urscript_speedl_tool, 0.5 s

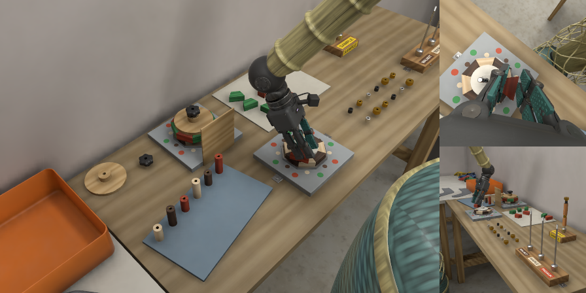R 201 776 751, 46 87 -20, -40 0 -92, 25. Camera 865, -2 71 70, 100 2 0

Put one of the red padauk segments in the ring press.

speedl(in_tool([-0.008, -0.003, 0.013, 0.00, 0.00, 0.00]), a=5)
rq_move(213)
